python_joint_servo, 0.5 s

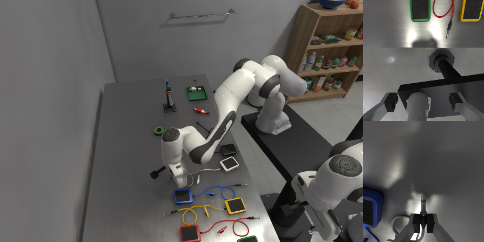R joints 26 48 -11 81 11 51 4, 755 -145 37, 0 0 -100, 13 -99 0, 9. L joints 24 -29 -8 158 -5 51 10, 403 262 202, 0 0 -100, -17 -99 0, 80. Camera 913 454 974, -23 -69 -69, -94 33 -1
right.servo_j([0.445, 0.846, -0.189, 1.422, 0.186, 0.887, 0.070])
right.gripper.move(0.009)
left.servo_j([0.421, -0.506, -0.148, 2.762, -0.095, 0.884, 0.178])
left.gripper.move(0.080)

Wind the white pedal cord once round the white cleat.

right.servo_j([0.604, 0.691, -0.294, 1.675, 0.251, 0.810, 0.599])
right.gripper.move(0.000)
